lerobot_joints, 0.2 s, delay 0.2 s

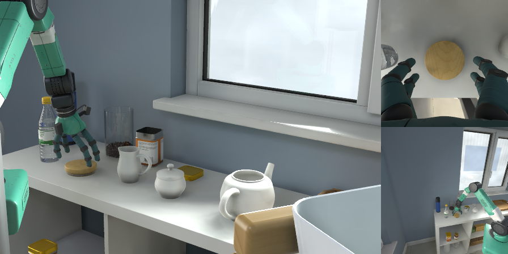R joints 21 40 110 -18 18 129, 534 -209 57, 18 -17 -97, -69 -72 0, 114, tips 18 -65 146, 18 65 147, -18 65 147, -18 -65 147. Torso joints 777. Camera -1106 -274 607, 95 -17 -27, -17 -99 2
{"j1.pos": 21.1, "j2.pos": 39.7, "j3.pos": 110.2, "j4.pos": -18.1, "j5.pos": 17.7, "j6.pos": 129.5, "grip.pos": 90, "thumb_x.pos": 18.4, "thumb_y.pos": -65.1, "thumb_z.pos": 146.3, "index_x.pos": 18.4, "index_y.pos": 65.0, "index_z.pos": 146.8, "middle_x.pos": -18.4, "middle_y.pos": 65.0, "middle_z.pos": 146.8, "ring_x.pos": -18.4, "ring_y.pos": -65.0, "ring_z.pos": 146.8, "t1.pos": 776.6}

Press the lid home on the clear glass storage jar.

{"j1.pos": 21.3, "j2.pos": 41.4, "j3.pos": 109.3, "j4.pos": -18.8, "j5.pos": 17.0, "j6.pos": 130.0, "grip.pos": 91, "thumb_x.pos": 18.4, "thumb_y.pos": -65.2, "thumb_z.pos": 146.3, "index_x.pos": 18.4, "index_y.pos": 65.3, "index_z.pos": 146.1, "middle_x.pos": -18.4, "middle_y.pos": 65.3, "middle_z.pos": 146.1, "ring_x.pos": -18.4, "ring_y.pos": -65.3, "ring_z.pos": 146.1, "t1.pos": 776.8}
